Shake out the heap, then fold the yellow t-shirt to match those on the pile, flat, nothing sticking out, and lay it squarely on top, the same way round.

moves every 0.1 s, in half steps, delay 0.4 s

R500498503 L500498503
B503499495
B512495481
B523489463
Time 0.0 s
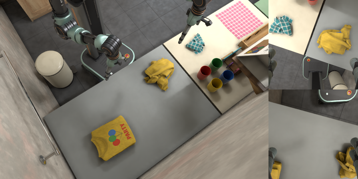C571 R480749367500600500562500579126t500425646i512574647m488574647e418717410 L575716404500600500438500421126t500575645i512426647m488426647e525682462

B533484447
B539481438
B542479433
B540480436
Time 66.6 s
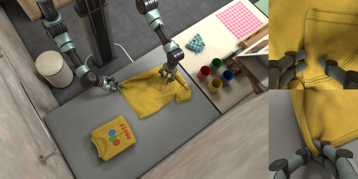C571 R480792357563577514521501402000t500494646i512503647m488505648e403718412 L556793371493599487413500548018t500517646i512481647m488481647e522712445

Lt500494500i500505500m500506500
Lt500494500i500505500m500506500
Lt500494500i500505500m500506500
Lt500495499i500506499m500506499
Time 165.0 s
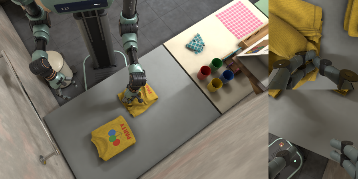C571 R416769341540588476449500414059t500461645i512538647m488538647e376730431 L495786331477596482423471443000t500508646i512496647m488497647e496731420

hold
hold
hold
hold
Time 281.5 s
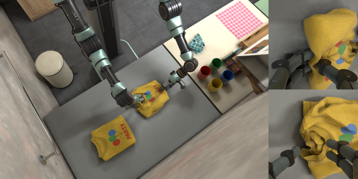C571 R509785328525596515582471549045t500469646i512531647m488531647e451717385 L550792352441573465437432463000t500508647i512494648m488494649e551708433

hold
hold
hold
R502502504499500502500t500493500i500507500m500507500
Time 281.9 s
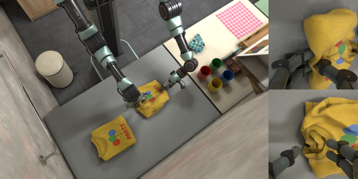C571 R509783328512599507585486551045t500469646i512531647m488531647e456716388 L550792352441573465437432463000t500508647i512494648m488494649e551708433

R504508505498500503500
R506512506497500505500
R506512506497500505500
R506512506497500505500
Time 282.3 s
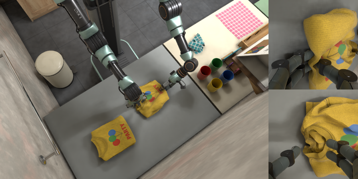C571 R509783328511599506585488551045t500469646i512531647m488531647e457717389 L550792352441573465437432463000t500508647i512494648m488494649e551708433

R502512504497500505500
R500514504
R499514502
R501514503
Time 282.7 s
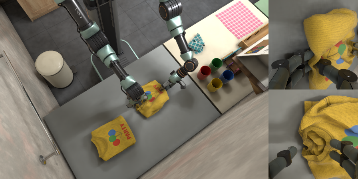C571 R511786329507600504586491551058t500462646i512537647m488537647e459716389 L550792352441573465437432463000t500508647i512494648m488494649e551708433

R499514502
R500514504
R498514503
R499514502
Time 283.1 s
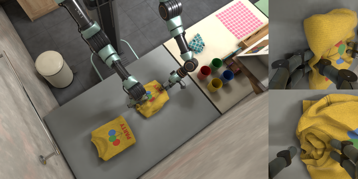C571 R511789329505600503586494551058t500462646i512537647m488537647e460715389 L550792352441573465437432463000t500508647i512494648m488494649e551708433

R499516502
hold
hold
R496500502t500499500
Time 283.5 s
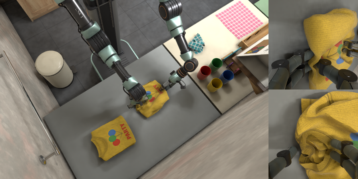C571 R511792329505600503586494551058t500462646i512537647m488537647e460714388 L550792352441573465437432463000t500508647i512494648m488494649e551708433

hold
hold
hold
hold
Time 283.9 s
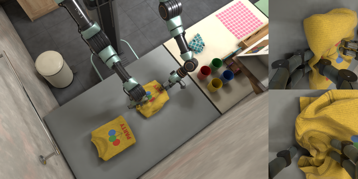C571 R512794329505600503586494551058t500462646i512537647m488537647e461713387 L550792352441573465437432463000t500508647i512494648m488494649e551708433

R500500504t500500499
R501502505t500504499i500497499m500497499
R503502506t500510498i500493499m500493499
R504500505501500498500t500511499i500492499m500492499
R504500505t500514498i500488499m500489499
R501500505t500514497i500487498m500487498
R501498505t500513497i500487498m500487498
R501500505501500498500t500511497i500488498m500488498
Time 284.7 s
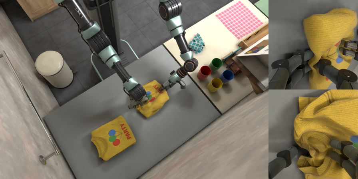C571 R512795329505600503586494551053t500465645i512535646m488535646e461713387 L550792352441573465437432463000t500508647i512494648m488494649e551708433

R502498504t500507499i500490499m500491499
R502498504501500498500m500493499
R504498505499500497500t500502501i500495500m500496500
R503498506500500496500m500497500
